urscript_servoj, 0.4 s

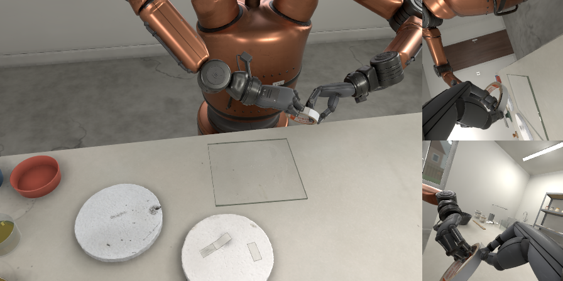R joints 36 55 39 103 49 29 -99, 500 -14 159, -14 68 -72, 67 60 44, 0, tips 13 29 104, 15 37 104, 5 37 58, -9 34 52. L joints 64 89 74 109 -51 36 -123, 484 49 101, 64 -54 -54, 54 82 -19, 1, tips 12 -32 104, 17 -46 105, 5 -44 104, -11 -47 102. Torso joints 120. Camera 1086 -317 697, -68 11 -72, 15 99 1
servoj([0.6272, 0.9655, 0.6763, 1.8023, 0.8522, 0.5001, -1.7286]) # right
rq_move(255) # right
set_thumb([0.013, 0.029, 0.104]) # right
set_index([0.015, 0.037, 0.104]) # right
set_middle([0.005, 0.037, 0.058]) # right
set_ring([-0.009, 0.034, 0.052]) # right
servoj([1.1218, 1.5583, 1.2971, 1.9024, -0.8876, 0.6278, -2.1469]) # left
rq_move(251) # left
set_thumb([0.012, -0.032, 0.104]) # left
set_index([0.017, -0.046, 0.105]) # left
set_middle([0.005, -0.044, 0.104]) # left
set_ring([-0.011, -0.047, 0.102]) # left
set_torso([0.120])

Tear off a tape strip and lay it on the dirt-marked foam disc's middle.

servoj([0.6305, 0.9253, 0.6656, 1.7945, 0.8411, 0.5393, -1.6941]) # right
rq_move(253) # right
set_thumb([0.014, 0.043, 0.100]) # right
set_index([0.017, 0.027, 0.099]) # right
set_middle([0.005, 0.037, 0.054]) # right
set_ring([-0.008, 0.034, 0.049]) # right
servoj([1.1278, 1.5599, 1.2957, 1.8990, -0.8878, 0.6329, -2.1498]) # left
rq_move(255) # left
set_thumb([0.016, -0.065, 0.085]) # left
set_index([0.016, -0.023, 0.093]) # left
set_middle([0.004, -0.035, 0.099]) # left
set_ring([-0.010, -0.042, 0.100]) # left
